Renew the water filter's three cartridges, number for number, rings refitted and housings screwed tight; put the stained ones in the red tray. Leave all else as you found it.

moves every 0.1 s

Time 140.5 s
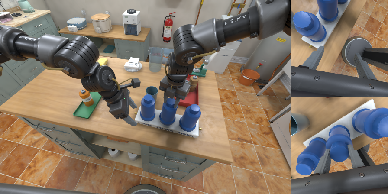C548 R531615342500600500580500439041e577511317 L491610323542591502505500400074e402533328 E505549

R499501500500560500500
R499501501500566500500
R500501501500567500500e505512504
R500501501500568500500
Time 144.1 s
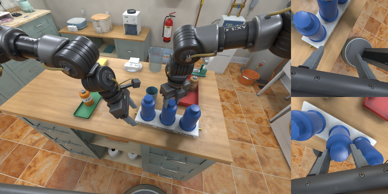C549 R531616342500600500591500542052e584524321 L491610323542591502505500400074e402533328 E505549

R500500499500494500500
R499501499500480500500
R499501499500463500500
R499501500499448500500e495490498
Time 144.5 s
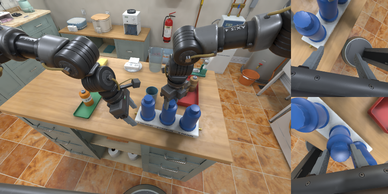C549 R531616341500600500573500569052e584523321 L491610323542591502505500400074e402533328 E505549

R500500500499439500500
R500499500500435500500
R500500500500433500500e496487496
R500499500500434500500
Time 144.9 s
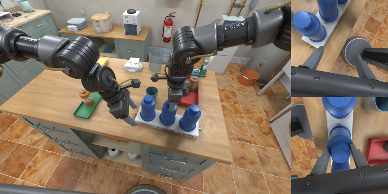C549 R531616341500600500496500600052e581519320 L491610323542591502505500400074e402533328 E505549

R500499500500434500500
R500499500500433501500e494487496
R500500500500434501500
R500500500500434500500
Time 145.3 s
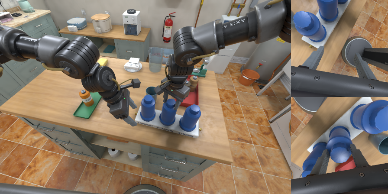C549 R531616342500600500421500561052e579514318 L491610323542591502505500400074e402533328 E505549

R500500500500434500500e491488495
R500500500500434500500
R500499500500434500500e497495498
R500499500500434500500
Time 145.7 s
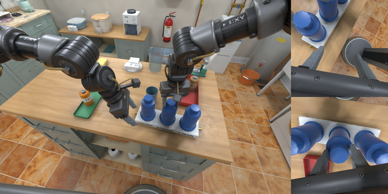C549 R531616342501600500402500478052e576510317 L491610323542591502505500400074e403533328 E505549

R501500500500434500500e502501501
R501500500500434500500
R500500500499433500500e503503501
R500499500499433500500
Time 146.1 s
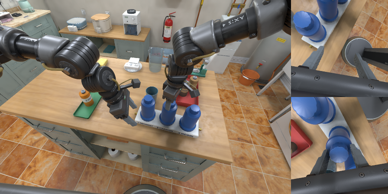C549 R531616342501600500454500411052e576510317 L491610323542591502505500400074e402533328 E505549

R500500500499433500500e502503501
R500499500500433501500
R500500500500434501500e501500500
R500500500500434500500e501500500
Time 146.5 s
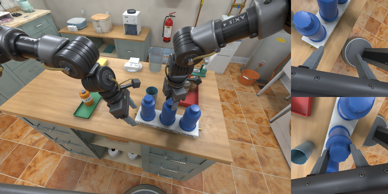C549 R531616342500600500539500408052e576510317 L491610323542591502505500400074e402533328 E505549

R500500500500437500500
R500500500500445500500
R500499500500459500478
R500500500500478500500
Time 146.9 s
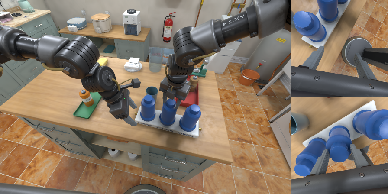C549 R531616342500600500587500451052e575509316 L491610323542591502505500400074e402533328 E505549

hold
hold
R500500500500500500500
hold
R500500500500506500500
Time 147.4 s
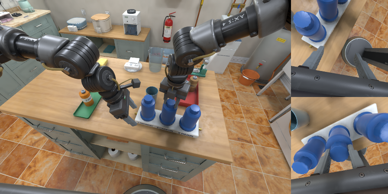C549 R531616342500600500589500454041e575509316 L491610323542591502505500400074e402533328 E505549

R500500500500520500500
R500500500500537500500
R500500500500552500500
R500500500500562500500
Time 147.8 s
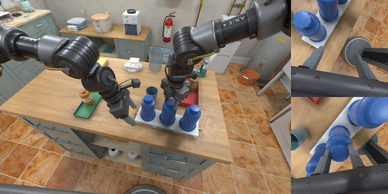C549 R531616342500600500554500416040e577511317 L491610323542591502505500400074e402533328 E505549

R501500500500567500500e507511504
R501500500500567500500
R501500499500568500500
R501500499500568500500
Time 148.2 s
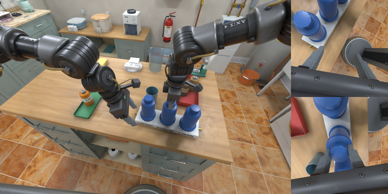C549 R531616342500600500469500405040e580516319 L491610323542591502505500400074e403533328 E505549

R501500499500568500500
R501500499500567500500e504511503
R500500498500568499500
R500500498500568499500
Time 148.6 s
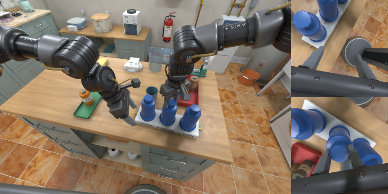C549 R531616342500600500407500464040e582520320 L491610323542591502505500400074e402533328 E505549

R500500498500568499500
R500500498500567499500
R500500498500567499500e500505502
R500500498500568499500e498499500
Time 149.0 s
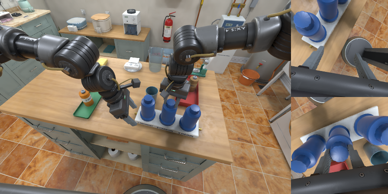C549 R531616342500600500414500550040e584525321 L491610323542591502505500400074e402533328 E505549

R499500498500567499500
R499501498500567499500e498499500
R499500498500567500500e497498500
R499501498500568500500
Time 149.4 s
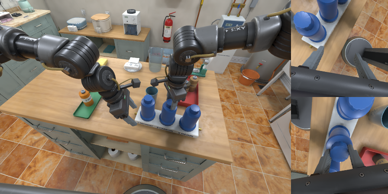C549 R531616342500600500485500599040e584524321 L491610323542591502505500400074e402533328 E505549

R499501499499567500500e498499500
R499501499500567500500
R499501499500567500500e497498500
R499501499500564500500e498499500
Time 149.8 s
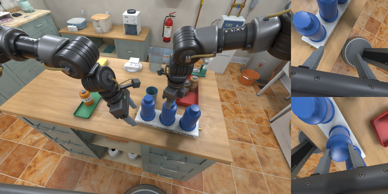C549 R531617342500600500567500574040e584525321 L491610323542591502505500400074e402533328 E505549

R499500500500555500500
R499500500500542500500
R499500500500523500500
R499500500500509500500
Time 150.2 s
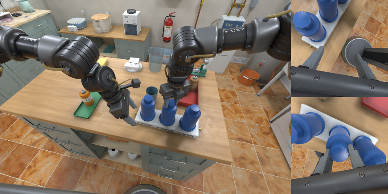C549 R531617342500600500594500535040e584526321 L491610323542591502505500400074e402533328 E505549

hold
hold
R499500500500500500512
hold
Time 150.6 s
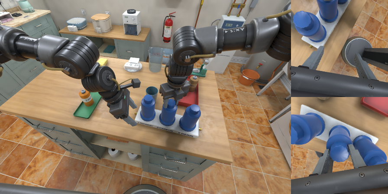C549 R531617342500600500594500535051e584526322 L491610323542591502505500400074e402533328 E505549

hold
hold
R501500500500499500500
R501500500500488500500
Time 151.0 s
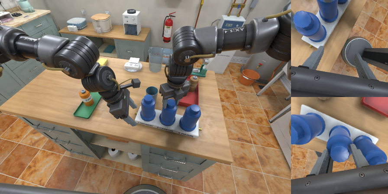C549 R531617342500600500593500536052e584526322 L491610323542591502505500400074e402533328 E505549

R501500500500473500500e498492498
R500500500500456500500
R500499500500444500500
R499500499499438500500
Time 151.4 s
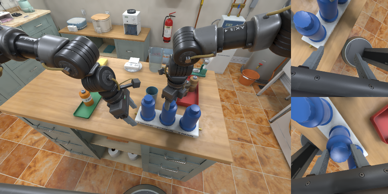C549 R531617342500600500557500582053e583523321 L491610323542591502505500400074e402533328 E505549

R500499499500437500500e494487497
R500500500500436500500
R500499500500436500500
R500500500500436500500e493488496
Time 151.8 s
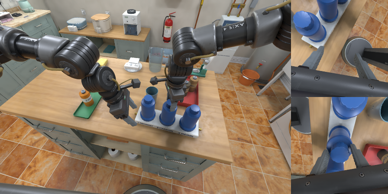C549 R531617342500600500477500597053e581519320 L491610323542591502505500400074e402533328 E505549

R500500500500436500500
R500500500500436500500
R500499499500436500500e492488496
R500499500500436500500
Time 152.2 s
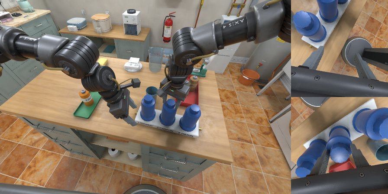C549 R531616342500600500412500547053e578514318 L491610323542591502505500400074e402533328 E505549

R500499500500436500500
R500500500500436500500e497495498
R500500500499436500500
R501500500499436500500e500500500
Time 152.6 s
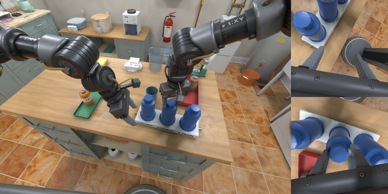C549 R531616342501600500406501465053e576511317 L491610323542591502505500400074e402533328 E505549

R500499501500436500500
R500500500500437501500e501500500
R500500500500436500500e502502501
R500500499499436500500
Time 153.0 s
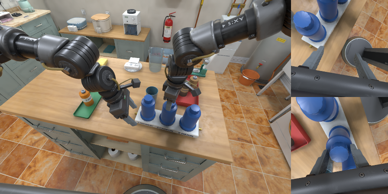C548 R531617342500600500464500407053e576511317 L491610323542591502505500400074e402533329 E505549

R500499500500436500500e502500500
R500499500500436500500
R500500500500437500500e502502501
R500500500499444500500
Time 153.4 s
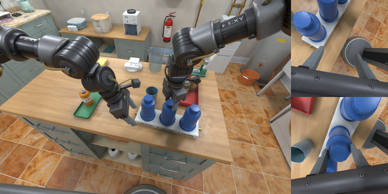C549 R531617342501600500545500411053e576511317 L491610323542591502505500400074e402533328 E505549

R500500500499453500478
R500500500500470500500
R500500500500485500500
hold
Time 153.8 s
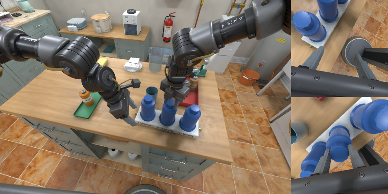C548 R531617342501600500574499432041e575510317 L491610323542591502505500400074e402533329 E505549

R500499500500501500500
R500500500500512500500
R500500500500526500500
R500500500500542500500
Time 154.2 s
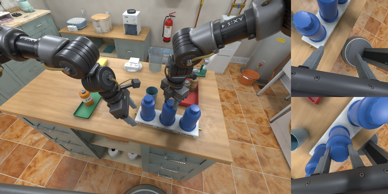C549 R531617342500600500558499418040e576511317 L491610323542591502505500400074e402533328 E505549

R500500500500553500500
R500500500500559500500
R500500500500562500500
R500500500501562500500
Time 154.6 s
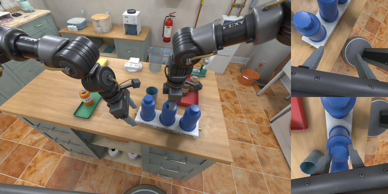C549 R531617342500600499484499401041e579516319 L491610323542591502505500400074e402533328 E505549

R500500500501561500500
R500500500501561500500
R500500499501561500500e504509502
R500500499501562499500
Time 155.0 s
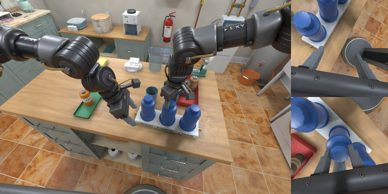C549 R531617342500600499417499444040e582520320 L491610323542591502505500400074e402533328 E505549

R500500499500562499500
R500500499500562499500
R500500499500561499500
R500500499500561499500e502507502
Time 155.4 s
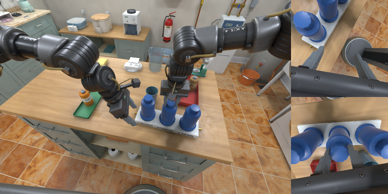C549 R531617342499600500402500521040e584524321 L491610323542591502505500400074e402533328 E505549

R500500499500562499500e498498500
R499500499500562499500
R499500499500562499500e498502501
R499500499500561499500e497498500
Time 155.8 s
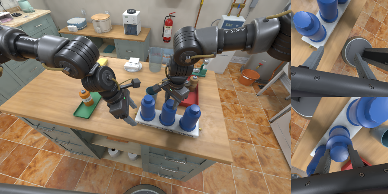C549 R531617342500600500449500586040e584526321 L491610323542591502505500400074e402533328 E505549

R499500499499561499500
R499500499499561499500e498502501
R499500499499561499500e497498500
R499500500499555500500
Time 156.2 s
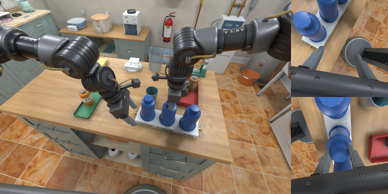C549 R531617342500600500526500597040e584525321 L491610323542591502505500400074e402533328 E505549

R499500500499546500500
R499500500499534500500e500504501
R499500500499525500500
R499500500499523500500e497495499
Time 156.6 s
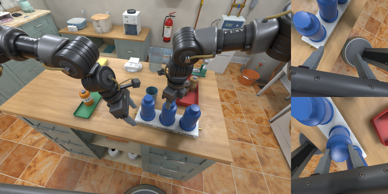C548 R531617342500600500564500577040e584526322 L491610323542591502505500400074e402533329 E505549

R499500500499525500500e497493499
R499500500499525500500
R499500500499522500500
R499500500499515500500
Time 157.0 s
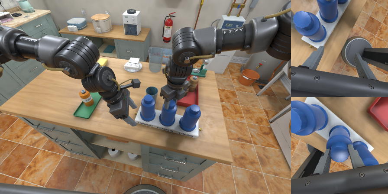C549 R531618342500600500582500557041e583525321 L491610323542591502505500400074e402533328 E505549

R500500500500509500500
hold
hold
R500500499500504500518
hold
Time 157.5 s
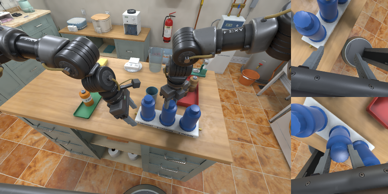C549 R531618342500600500584500555040e584525321 L491610323542591502505500400074e402533328 E505549

hold
hold
hold
hold
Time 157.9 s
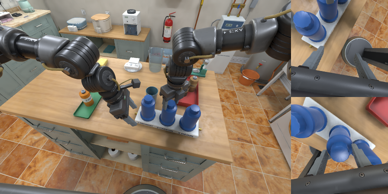C549 R531618342500600499585500552058e584526322 L491610323542591502505500400074e402533329 E505549

R500495500500500500506
R500483500
R508473498500502500500
R527472491501508500500e528479486
